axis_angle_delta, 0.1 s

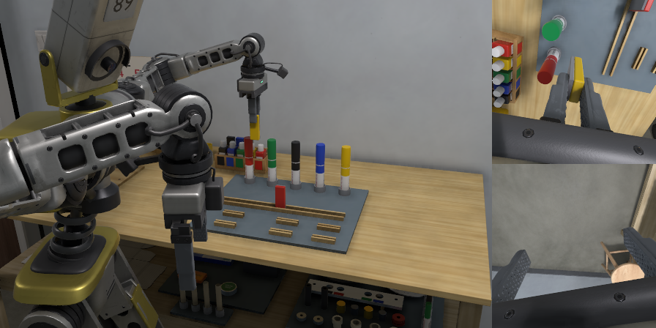R 301 -364 1127, 0 0 -100, 0 100 0, 110. L 349 479 1058, 0 -1 -100, -31 -95 1, 15. Base. Camera 423 -987 1524, -7 92 -38, 100 6 -4

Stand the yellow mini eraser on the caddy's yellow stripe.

right position: 0.0 0.0 0.0
left position: 0.0 5.4 0.9; rotation: 0.98 -0.22 -0.04 0.7; gripper: 0.9
base: 0.0 0.0 0.0
